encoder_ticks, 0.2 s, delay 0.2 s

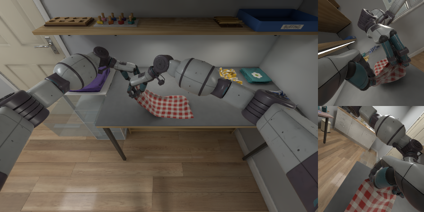R joints 81 25 -72 88 91 -55 -34, 699 125 974, 1 15 -99, 7 99 15, 0, tips 25 77 143, 30 89 154, 4 57 153. L joints 81 35 -64 60 125 -71 -79, 819 142 980, -1 -38 -93, -2 93 -38, 0, tips 23 -41 154, 29 -61 154, 10 -59 154. Torso joints 522. Base. Head 0 49. Camera 162 0 1494, 66 0 -75, 0 -100 0
2971,2331,1229,3044,3082,1417,1657,0,25,77,143,30,89,154,4,57,153,2971,2444,1315,2729,3471,1236,1145,0,23,-41,154,29,-61,154,10,-59,154,522,0,0,2048,2048,2603

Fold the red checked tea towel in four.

2969,2265,1192,2989,3030,1424,1686,0,26,87,137,30,76,151,7,49,148,2954,2448,1316,2680,3452,1211,1093,0,26,-82,135,28,-36,141,7,-47,148,523,0,0,2048,2046,2603
